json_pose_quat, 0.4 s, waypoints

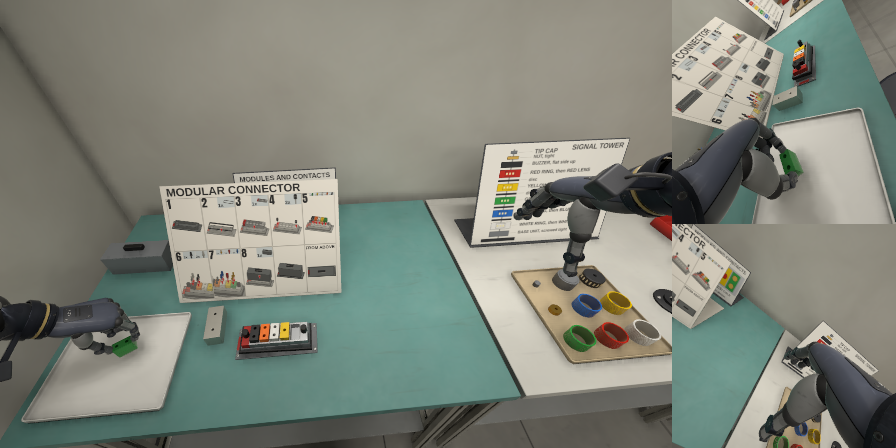R 408 -364 337, 0 0 -100, 100 0 0, 96, tips 15 -12 123, 21 106 124, 4 106 125, -13 107 122, -28 104 102. L 447 418 60, 0 0 -100, -48 87 0, 17, tips 15 -25 124, 14 -70 125, 7 -44 67, -9 -40 58, -21 -40 53. Base. Head -6 43. Camera 133 -9 655, 73 -7 -68, -10 -99 0
{"right": {"position": [0.408, -0.364, 0.337], "rotation": [0.000, 0.707, 0.707, 0.001], "gripper": 0.096, "thumb": [0.015, -0.012, 0.123], "index": [0.021, 0.106, 0.124], "middle": [0.004, 0.106, 0.125], "ring": [-0.013, 0.107, 0.122], "little": [-0.028, 0.104, 0.102]}, "left": {"position": [0.447, 0.418, 0.060], "rotation": [0.001, -0.250, 0.968, -0.001], "gripper": 0.017, "thumb": [0.015, -0.025, 0.124], "index": [0.014, -0.070, 0.125], "middle": [0.007, -0.044, 0.067], "ring": [-0.009, -0.040, 0.058], "little": [-0.021, -0.040, 0.053]}, "base": [0.000, 0.000, 0.000], "head": [-0.102, 0.748]}

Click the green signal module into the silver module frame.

{"left": {"position": [0.448, 0.418, 0.062], "rotation": [0.000, -0.250, 0.968, -0.002], "gripper": 0.002, "thumb": [0.017, -0.048, 0.117], "index": [0.018, -0.047, 0.118], "middle": [0.007, -0.045, 0.063], "ring": [-0.010, -0.041, 0.057], "little": [-0.021, -0.041, 0.052]}}
